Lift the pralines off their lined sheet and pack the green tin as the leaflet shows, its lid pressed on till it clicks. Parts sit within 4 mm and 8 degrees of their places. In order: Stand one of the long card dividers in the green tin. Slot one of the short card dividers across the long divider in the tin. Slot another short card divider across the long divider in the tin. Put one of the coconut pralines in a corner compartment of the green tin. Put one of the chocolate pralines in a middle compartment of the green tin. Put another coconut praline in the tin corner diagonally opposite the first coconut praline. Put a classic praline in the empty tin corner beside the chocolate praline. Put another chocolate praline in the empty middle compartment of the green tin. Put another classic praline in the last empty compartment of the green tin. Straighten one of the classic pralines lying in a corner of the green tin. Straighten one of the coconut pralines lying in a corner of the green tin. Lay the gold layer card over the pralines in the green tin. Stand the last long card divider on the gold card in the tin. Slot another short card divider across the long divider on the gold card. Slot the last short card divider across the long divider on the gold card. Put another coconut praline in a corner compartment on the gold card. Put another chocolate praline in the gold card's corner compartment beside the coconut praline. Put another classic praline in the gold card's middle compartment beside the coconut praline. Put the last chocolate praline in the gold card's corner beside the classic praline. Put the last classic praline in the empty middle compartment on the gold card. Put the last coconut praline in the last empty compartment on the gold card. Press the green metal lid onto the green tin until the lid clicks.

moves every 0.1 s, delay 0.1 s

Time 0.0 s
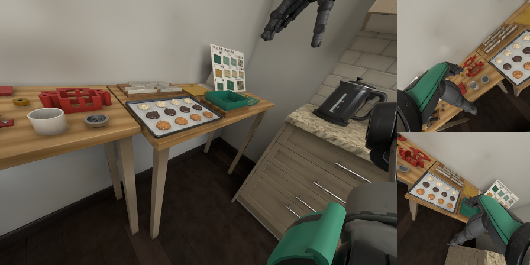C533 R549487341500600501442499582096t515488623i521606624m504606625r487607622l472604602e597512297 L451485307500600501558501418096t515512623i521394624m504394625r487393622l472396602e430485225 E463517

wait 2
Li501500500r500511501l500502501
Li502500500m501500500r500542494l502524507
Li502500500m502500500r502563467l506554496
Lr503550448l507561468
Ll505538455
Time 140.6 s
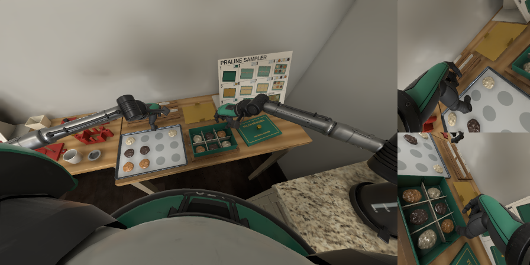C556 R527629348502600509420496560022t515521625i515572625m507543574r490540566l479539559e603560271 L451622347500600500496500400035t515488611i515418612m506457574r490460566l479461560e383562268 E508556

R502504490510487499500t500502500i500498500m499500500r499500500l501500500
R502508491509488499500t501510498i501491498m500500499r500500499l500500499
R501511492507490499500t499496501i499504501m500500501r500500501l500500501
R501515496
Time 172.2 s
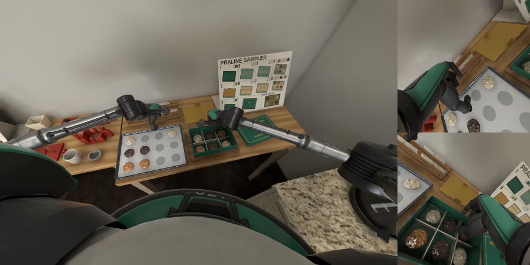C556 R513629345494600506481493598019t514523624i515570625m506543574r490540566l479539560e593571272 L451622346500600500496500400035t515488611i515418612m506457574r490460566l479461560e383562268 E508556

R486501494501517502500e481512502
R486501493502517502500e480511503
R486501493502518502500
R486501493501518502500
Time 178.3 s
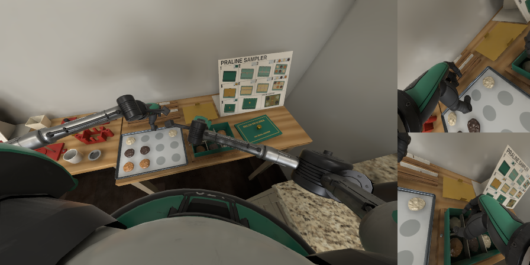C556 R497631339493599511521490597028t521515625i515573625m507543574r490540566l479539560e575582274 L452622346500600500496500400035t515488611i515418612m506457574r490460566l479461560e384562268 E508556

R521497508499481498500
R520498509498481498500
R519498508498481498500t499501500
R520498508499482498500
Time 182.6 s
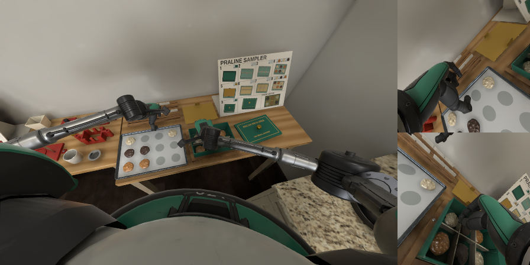C556 R501637339503598518477483596000t515543624i517554626m507544569r490541561l479540556e583579272 L451622346500600500496500400035t515488611i515418612m506457574r490460566l479461560e384562268 E508556

R501516503
R501514503i501496499
R499510501
R497506499t501504498i501497499
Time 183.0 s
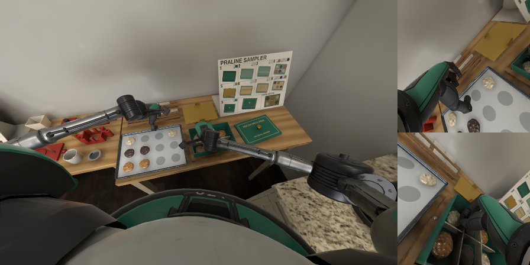C556 R501643341503598519477483596000t515542624i516553625m507544568r490541561l479540555e581581271 L451622347500600500496500400035t515488611i515418612m506457574r490460566l479461560e384562268 E508556

Rt501506498i501495498
Rt501508498i501493498m500501498r499501498l500500499
Rt502508498l500501498
Ri501492498m500500497r500501498
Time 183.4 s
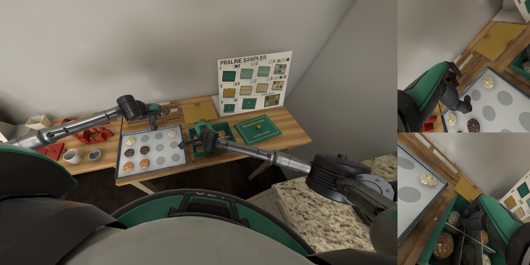C556 R500643341503598519477482596000t513543624i516554626m507544567r490541560l479540555e580582271 L451622347500600500496500400035t515488611i515418612m506457574r490460566l479461560e383562269 E508556

Rm500500498r500501498l500501498
hold
hold
R498506499e498499502
R497506498
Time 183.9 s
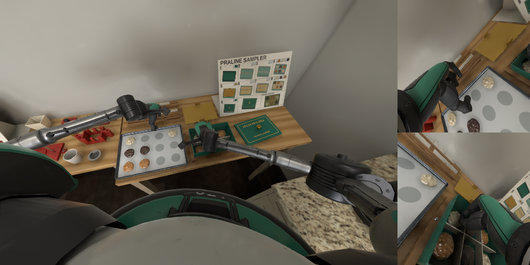C556 R500643341503598519477482596000t513543624i516553626m507544565r490542558l478541552e580582271 L451622347500600500496500400035t515488611i515418612m506457574r490460566l479461560e383562269 E508556

R496505498
R496505497499499499500
hold
R498505498
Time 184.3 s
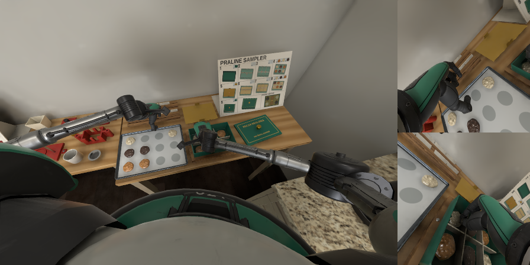C556 R499643341503598519477482596000t512543624i516554626m507544565r490542558l478541552e580581272 L451622347500600500496500400035t515488611i515418612m506457574r490460566l479461560e383562269 E508556

hold
hold
hold
R499505498498500501500
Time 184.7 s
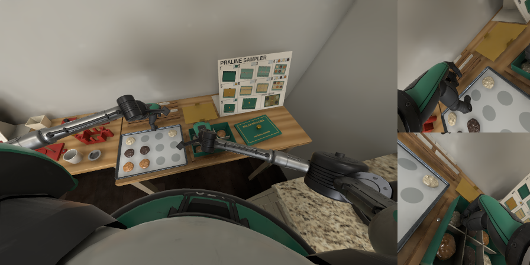C556 R499643341503598519476482596000t512544624i516554626m507544565r490542558l478541552e579581272 L451622347500600500496500400035t515488611i515418612m506457574r490460566l479461560e383562269 E508556

hold
R498505497
R497505496
hold
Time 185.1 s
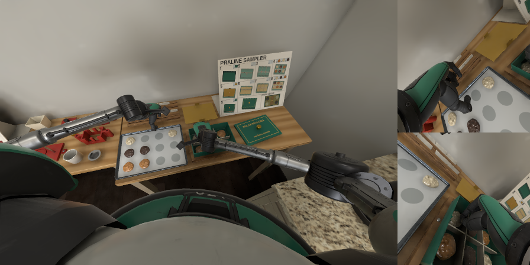C556 R499643341502598518477483596000t512544624i516554626m507544565r490542558l478541552e579581272 L451622347500600500496500400035t515488611i515418612m506457574r490460566l479461560e383562269 E508556

R499504497
R500496497
R499487496
R500479497499499500500
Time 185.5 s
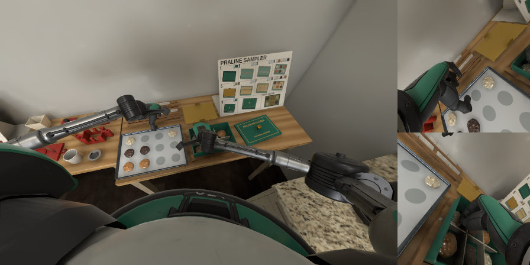C556 R498641339502598518477483596000t514544624i516554626m507544565r490542558l478541552e580581272 L451622346500600500496500400035t515488611i515418612m506457574r490460566l479461560e384562268 E508556

R501477497498496500500
R507479502497491499500
R516482508495487499500e522477507
R525488512494485500500e526473505
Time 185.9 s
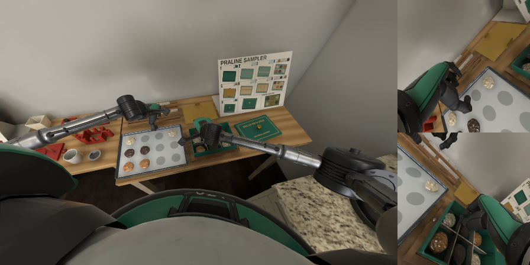C556 R500633339502599515467487594000t514543624i516554626m507544565r490542558l478541552e584577273 L451622347500600500496500400035t515488611i515418612m506457574r490460566l479461560e384562269 E508556

R532494514494484500500e527473502
R535497515494484500500t502504499i501495498l501499501
R535497515494484500500m500500502r500499501
R534496516495485500500r500499502l501499502
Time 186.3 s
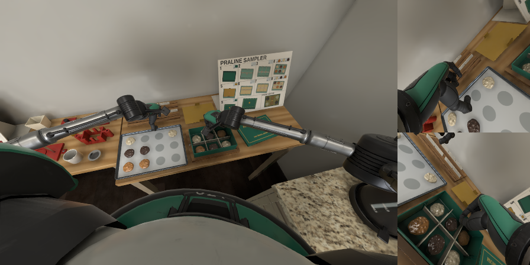C556 R515630345500600505443496582000t514543624i516554626m507544565r490542558l479541553e597563275 L451622346500600500496500400035t515488611i515418612m506457574r490460566l479461560e383562268 E508556

R532496515495486500500i501496499m500500502
R525497512496489500500l500500501
R517498508498493500500t501504498m500500501r500500501
R508499503499496500500
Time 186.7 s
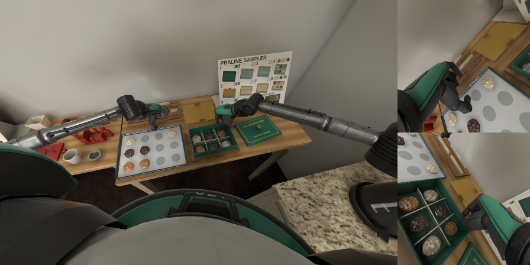C556 R526629350500600500431500573000t514543624i517554626m507544567r490541560l479540554e600557275 L451622346500600500496500400035t515488611i515418612m506457574r490460566l479461560e383562268 E508556

hold
R500499500
Rt501504499i500497499
hold
hold
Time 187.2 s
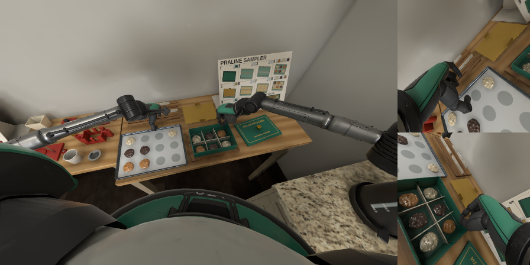C556 R527629350500600499430501571000t514543624i517554626m507544568r490541560l478540554e600557275 L451622346500600500496500400035t515488611i515418612m506457574r490460566l479461560e384562268 E508556

Rt501503499 Lt500501501i500499502m500500501
Lt501505506i501494508m499499511
Lt503513511i503485512m499491531
Lt499519511i504480510m499462547
Lt498518506i506484504m501441537
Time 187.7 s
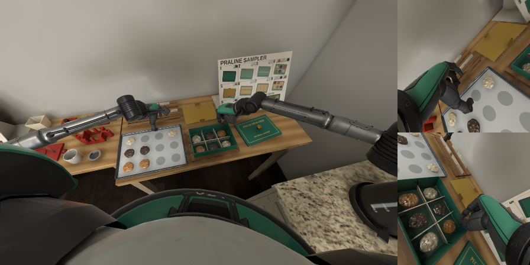C556 R527629350500600499430501571000t514542624i517554626m507544568r490541560l478540554e600557275 L451622346500600500496500400053t517497620i517406623m505453598r490460566l479461560e384562268 E508556

Lt500511501i503495501m501455518
Ri501497499 Lt500505499i504499500m501472502
hold
Lm500494499
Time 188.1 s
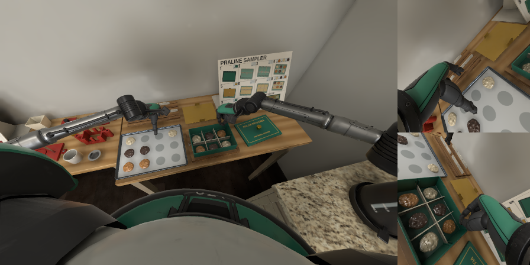C556 R527629350500600499430501571000t514542624i517554626m507544568r490541560l478540554e600557275 L451622346500600500496500400096t516512623i523396625m506398626r490460566l479461560e384562268 E508556

R504498500500498500500t501502499i500498499m500499501r500500501l500500501 L505500504500499500500t499495501i501506500m500507499
R511496501500494500500t501497500i500502500m500499503r500500502l500500502 L514500510500498500500t500489502i500512501m500511500
R520494503500489500500t501492500i499506500m500500505r500498503l500500503 L524500518500497500500t500488501i500512500m500512500
R528491504500485500500t501490500i499507500m499500505r500498504l500500502 L534500525500495500500t500488500i500512500m500512500
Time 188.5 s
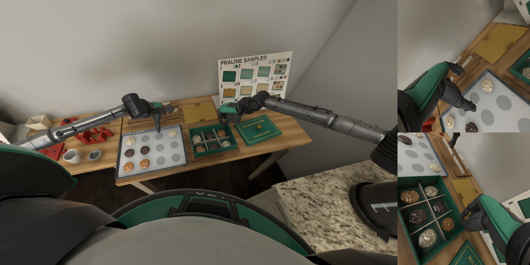C556 R530628351500600499425501566000t515541624i517555626m507543570r490541562l478540556e602556275 L456622350500600500498500400085t515504625i524405625m506404625r490460566l479461560e386565271 E508556

R531489504500483500500t500493500r500499503l500500502 L540500530500494500500t500490500i500505500m500505500
R533489504499482500500m500500502 L543500532500494500500t500496500i500504500m500505500
R532489503499481500500r500501501 L543500532501494501500t500496500i500502500
R532488503500480500500l501499501 L542502531501494501500t500486499i499508500m500508499r500500498l500500498
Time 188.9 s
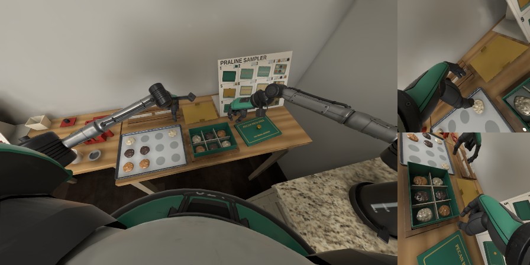C556 R543623352501600499411501545004t515533624i516561626m506544574r490540565l478540558e604555273 L473622362500600499506499400066t515494625i524413625m506412625r490460566l479461560e404576282 E508556

R532488504500480500500t500501500 L541506531501493500500t500499500i500501500m500501500r499500500l500500499e550504526
R532488504500481500500 L540513530501493500500e550500523
R532488504500481500500 L538518529501494500500t500506500r500500501l500500501
R531489504500482500500 L535523526501494500500
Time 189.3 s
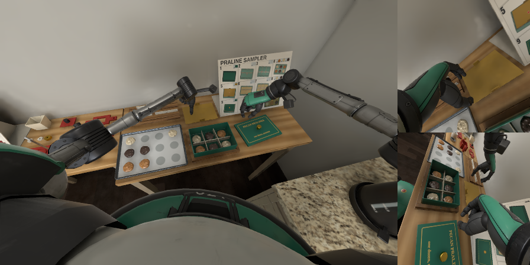C556 R558618354500600500402500517004t515533624i516561626m506544574r490540566l479539559e604554274 L491626376500600499516499401061t515491625i524415625m506414625r490460566l479461559e426578294 E508556

R527490503500484500500t500500501 L528523521501495500500
R520492502500488499500e492492511 L520519516501496500500
R512495501500493499500 L512512510
hold
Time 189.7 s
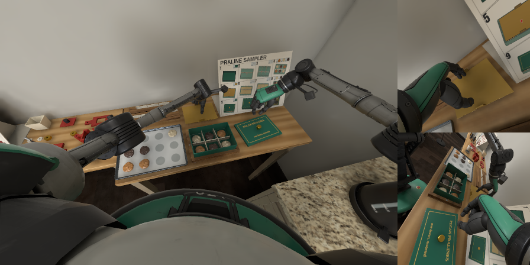C556 R568614355500600500400500496004t515533625i516561626m506544574r490540566l479539559e600551278 L502635384499600499522499403063t515492624i524414625m506414625r490460566l478461560e448576299 E508556

hold
hold
hold
hold
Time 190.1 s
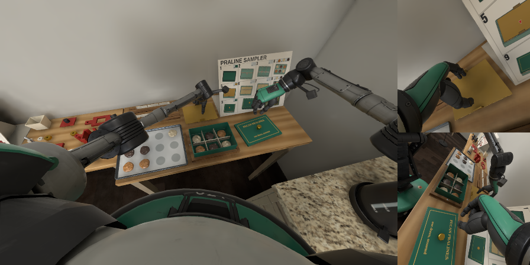C556 R568614355500600500400500495004t515534625i516561626m506544574r490540566l479539559e600551279 L503635384500600499523499403063t515492624i524414625m506414625r490460566l478461560e449576299 E508556

L500507500501500499500
L499513499
L499516498501500500500
L499515499
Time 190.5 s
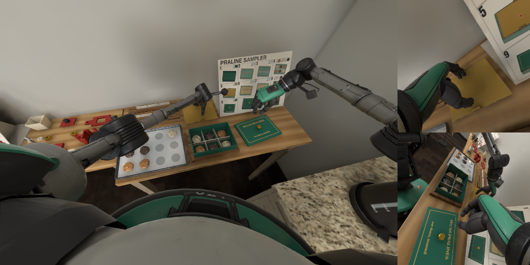C556 R568614355500600500400500495004t515534625i516561626m506544574r490540566l479539559e600551279 L502639384500600500522500403063t515492624i524414625m506414625r490460566l478461560e449576298 E508556

L500514499
L500512500
L500507500
hold
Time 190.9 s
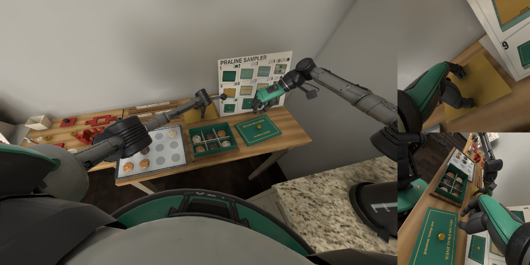C556 R568614355500600500400500495004t515534625i516561626m506544574r490540566l479539559e600551279 L502645384500600501523501403063t515492624i524414625m506414625r490460566l478461560e451577297 E508556

hold
Lt499507500i497492500m500492500
Lt497517499m501481499
Lt497517499i499482497m501481499
Lt497515497i501484496m502481497
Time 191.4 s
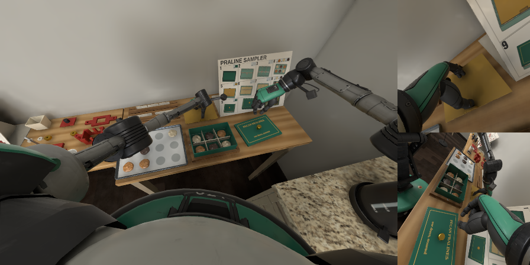C556 R568614355500600500400500495004t515534625i516561626m506544574r490540566l479539559e600551279 L502645384500600501522501403077t514499625i521408625m506406625r490460566l478461560e451577297 E508556

Lt498514496i501486497m501481496
Lt498520491i500492498m500481495
Lt498520492i500495499m499481495
Lt499525489i500492497m497481495
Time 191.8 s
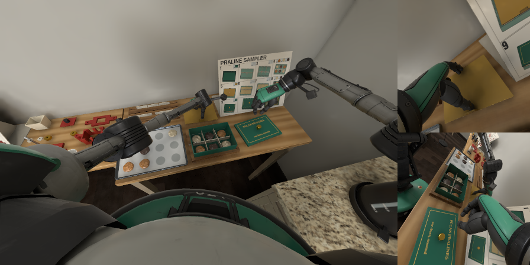C556 R568614355500600500400500495004t515534625i516561626m506544574r490540566l479539559e600551279 L502645384500600501523501403095t510504625i522392622m508395625r490460566l478461560e451578297 E508556

Lt501531485i501490495m497481494
Lt504531486i501486493m497481494
hold
hold
L499492500t506518495i502494498m501486497
